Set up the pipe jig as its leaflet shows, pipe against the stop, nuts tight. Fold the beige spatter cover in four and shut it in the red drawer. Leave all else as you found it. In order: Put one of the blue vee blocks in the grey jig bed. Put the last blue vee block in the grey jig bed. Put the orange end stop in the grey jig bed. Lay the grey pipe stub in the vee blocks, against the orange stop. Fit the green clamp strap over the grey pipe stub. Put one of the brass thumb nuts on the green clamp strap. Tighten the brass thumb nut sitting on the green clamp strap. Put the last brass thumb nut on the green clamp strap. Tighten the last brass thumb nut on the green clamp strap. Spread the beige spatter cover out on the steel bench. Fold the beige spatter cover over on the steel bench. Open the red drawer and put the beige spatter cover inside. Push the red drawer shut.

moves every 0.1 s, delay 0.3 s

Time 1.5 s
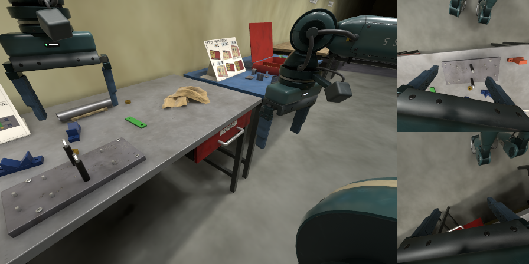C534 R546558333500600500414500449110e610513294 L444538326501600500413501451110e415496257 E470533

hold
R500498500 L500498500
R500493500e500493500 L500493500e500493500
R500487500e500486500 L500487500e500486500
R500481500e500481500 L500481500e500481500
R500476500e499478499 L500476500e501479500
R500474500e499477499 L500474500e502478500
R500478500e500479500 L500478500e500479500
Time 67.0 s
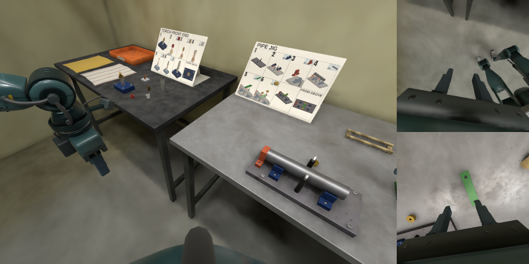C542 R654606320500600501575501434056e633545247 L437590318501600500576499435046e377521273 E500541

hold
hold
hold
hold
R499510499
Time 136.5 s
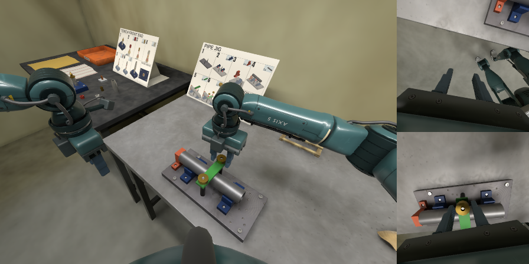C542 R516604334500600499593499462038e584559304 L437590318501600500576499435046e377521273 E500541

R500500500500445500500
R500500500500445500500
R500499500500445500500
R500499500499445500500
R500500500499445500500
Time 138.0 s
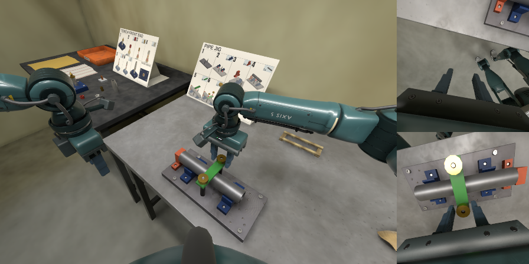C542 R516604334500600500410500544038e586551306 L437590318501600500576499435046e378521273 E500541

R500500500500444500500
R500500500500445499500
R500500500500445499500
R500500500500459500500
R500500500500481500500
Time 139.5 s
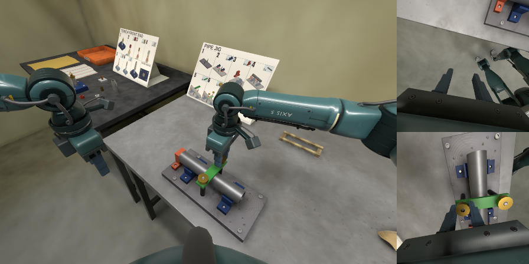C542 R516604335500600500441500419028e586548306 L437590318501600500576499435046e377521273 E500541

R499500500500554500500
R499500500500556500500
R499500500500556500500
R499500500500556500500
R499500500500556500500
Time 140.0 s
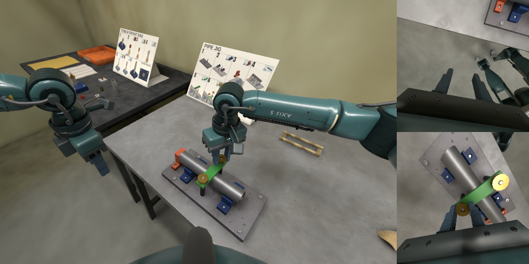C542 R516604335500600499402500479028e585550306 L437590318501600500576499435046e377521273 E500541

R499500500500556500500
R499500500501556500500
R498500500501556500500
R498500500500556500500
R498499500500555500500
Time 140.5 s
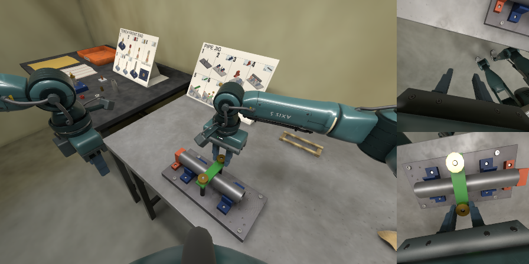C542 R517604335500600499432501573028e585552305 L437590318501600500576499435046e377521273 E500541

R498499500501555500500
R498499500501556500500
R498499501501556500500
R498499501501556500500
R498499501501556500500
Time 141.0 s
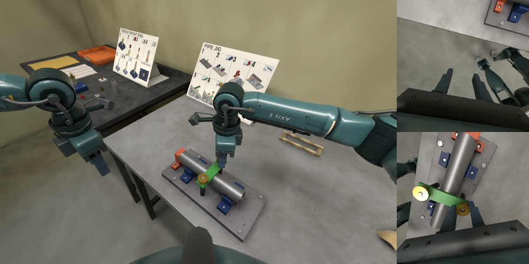C542 R517604335500600499527501596028e585554305 L437590318501600500576499435046e377521273 E500541

R498499501501556500500
R498499501501555500500
R498499501501555500500
R498499501501556499500
R498499501501556499500
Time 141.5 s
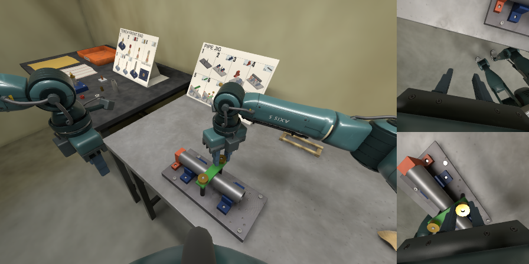C542 R517604335500600499596501526028e585557305 L437590318501600500576499435046e377521273 E500541

R498499501501556500500
R498499501500556500500
R498499501500556500500
R498499501501556500500e498503500
R498499501501556500500
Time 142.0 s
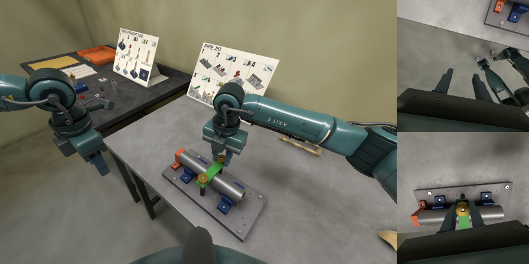C542 R517604335500600499572499431028e584561304 L437590318501600500576499435046e377521273 E500541

R498499501500552500500
R498498501500533500500
hold
hold
hold
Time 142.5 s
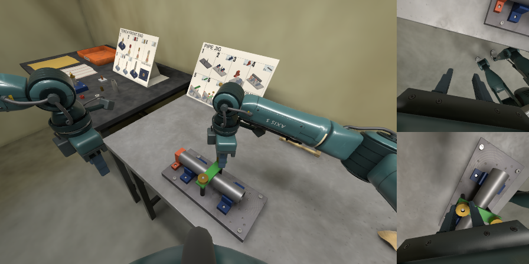C542 R517604335500600499491499400028e583563304 L437590318501600500576499435046e377521273 E500541

R500500500500500500500
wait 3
R500500500500500500510
hold
hold
R500500500
R499500500500491500500
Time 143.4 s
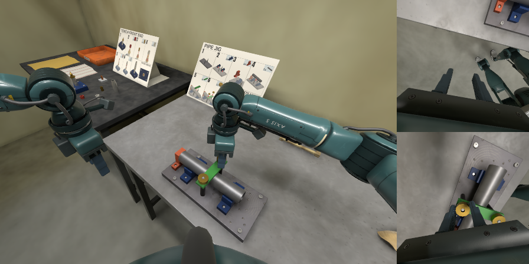C542 R517604335500600499489499401038e583563304 L437590318501600500576499435046e378521273 E500541

R499499500500470500500
R499499500500453501500
R500499500500446501500
R500499500500445500500
R500500501500445500500
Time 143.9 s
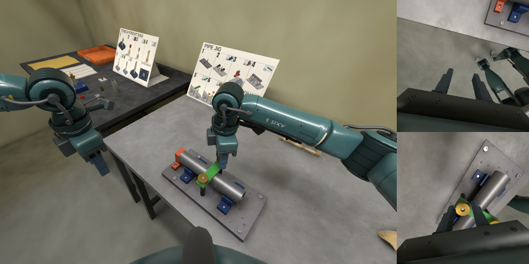C542 R516604335500600499528499404038e583562304 L437590318501600500576499435046e378521273 E500541

R500500501500445500500
R501500500500444500500
R500500500500444500500
R500500500500445500500
R500500500500445500500
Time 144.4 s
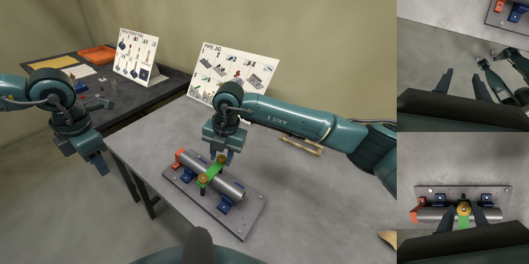C542 R516604335500600499597500474038e584558305 L437590318501600500576499435046e378521273 E500541

R500500500500445500500
R500500500500444500500
R500500500500444500500
R500500500499445500500
R500500500499445500500
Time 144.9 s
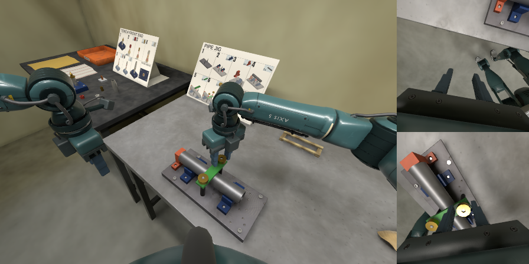C542 R516604335500600500572500569038e585555305 L437590318501600500576499435046e378521273 E500541

R500500500500445500500
R500500500500445500500
R500500500500444500500
R500500500499444500500
R500500500499445500500
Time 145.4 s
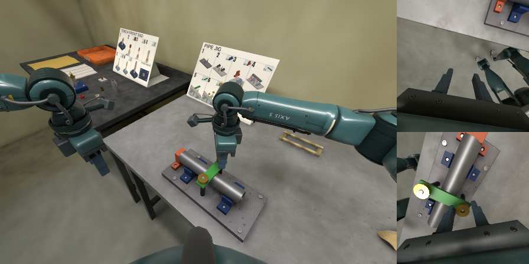C542 R516604335500600500479500598038e585552306 L437590318501600500576499435046e378521273 E500541

R500500500500445500500
R500500500500445500500
R500500500500444500500
R500500500499444500500
R500500500499445500500
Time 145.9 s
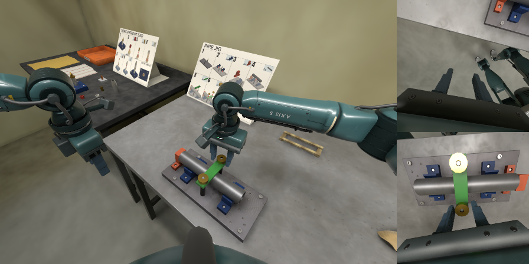C542 R516604335500600500405500532038e585550306 L437590318501600500576499435046e378521273 E500541

R500500500500445500500
R500500500500445500500
R501500500500453500500
R500500500500474500500
R500500500500492500500
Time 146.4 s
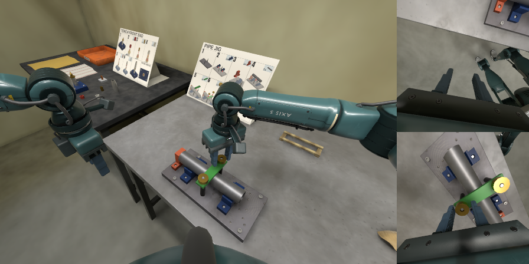C542 R516604335500600500423500436038e585548306 L437590318501600500576499435046e378521273 E500541

hold
hold
R500500500500500500461
hold
hold
hold
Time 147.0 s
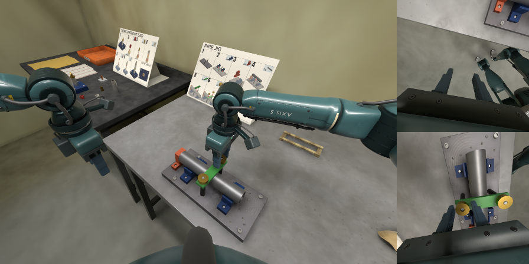C542 R516604335500600500440500420038e585548306 L437590318501600500576499435046e378521273 E500541

R500500500500509500500
R500500500500530500500
R500500500500548500500
R500500499500554500500
R500500499500555500500
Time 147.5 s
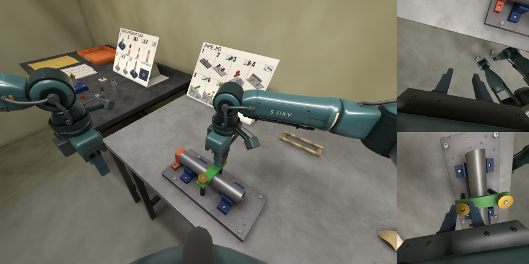C542 R516604335500600500432500427028e585548306 L437590318501600500576499435046e377521273 E500541

R499500499500555500500
R499500499500556500500
R499500499500556500500
R498500499500555500500
R498499499500555500500
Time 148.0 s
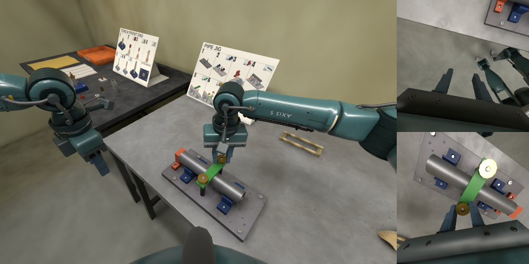C542 R516604335500600499402500517028e585550306 L437590318501600500576499435046e377521273 E500541

R498499499501556500500
R498499500501556500500
R497499500500555500500
R497499500500555500500
R497499500501555500500
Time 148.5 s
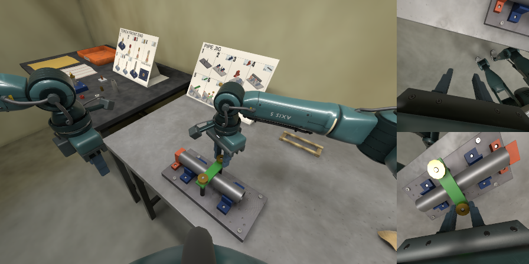C542 R517604335500600499465501594028e585553305 L437590318501600500576499435046e377521273 E500541

R497499501501556500500
R497499501501556501500
R497499501501555500500
R497499501501555500500
R498499502501556500500
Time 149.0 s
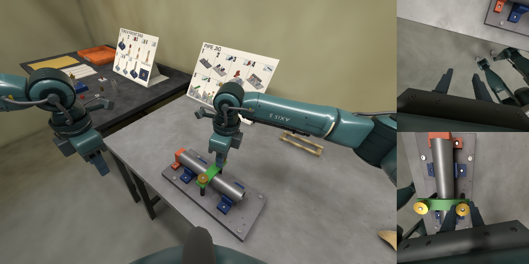C542 R517604335501600498562501579028e585555305 L437590318501600500576499435046e377521274 E500541

R498499502501556500500
R498499502502555500500
R498499502501555499500
R498499502501556499500
R499499502501556500500
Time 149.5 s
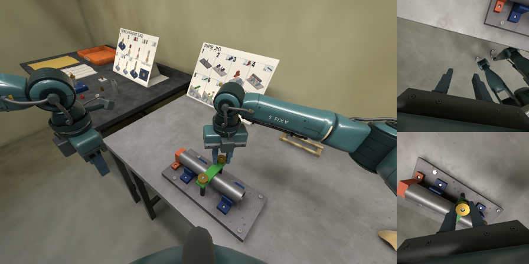C542 R517604335500600498599500488028e585559304 L437590318501600500576499435046e377521274 E500541

R499499502501556500500
R499499501501556500500e498503500
R499498501501555500500
R499498501500547500500
R499498501501526500500
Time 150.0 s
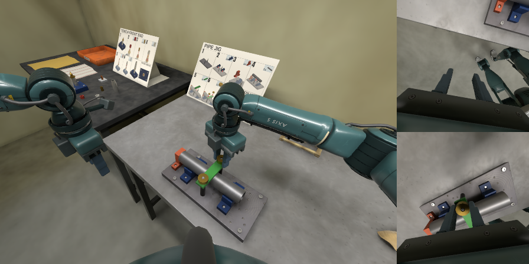C542 R516604335500600499541499409028e584562304 L437590318501600500576499435046e377521273 E500541

R499498501501508500500
hold
hold
R499498500500500500510
hold
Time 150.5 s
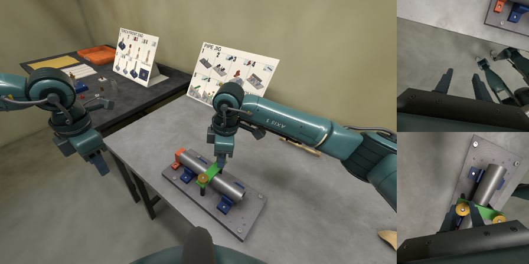C542 R516604335500600499488499401028e583563304 L437590318501600500576499435046e377521273 E500541

R500499500
hold
R501501500500491500500
R500501500500470500500
R500500500500452500500
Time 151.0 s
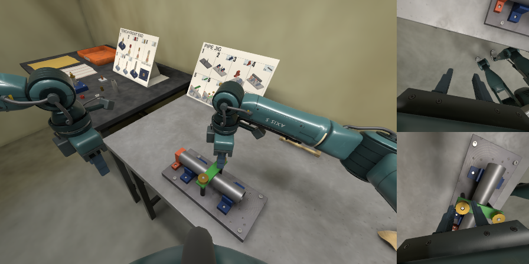C542 R516603335500600499488499401038e583563304 L437590318501600500576499435046e378521273 E500541

R500500500500446500500
R500500500500445500500
R500500500500444500500
R501500500500444500500
R501500500500445500500
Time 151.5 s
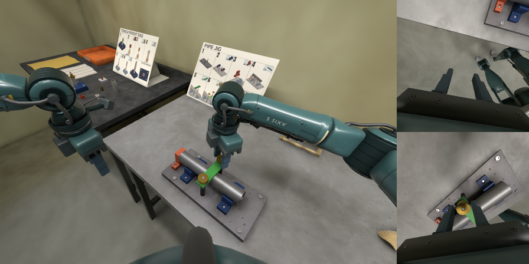C542 R516604335500600499554499416038e584560304 L437590318501600500576499435046e377521273 E500541

R500500500500445500500
R500500500500444500500
R500500500499444500500
R500500500499445500500
R500499500500445500500
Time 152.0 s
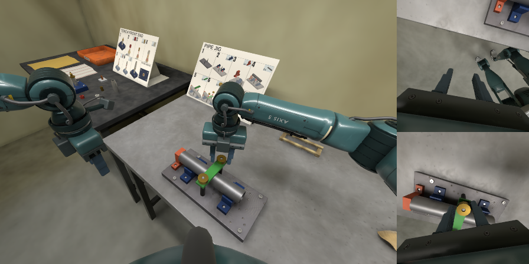C542 R516604335500600500600500503038e585556305 L437590318501600500576499435046e377521273 E500541

R500500500500444500500
R500500500500444500500
R500500500500445501500
R500500500500445500500
R500500500500444500500
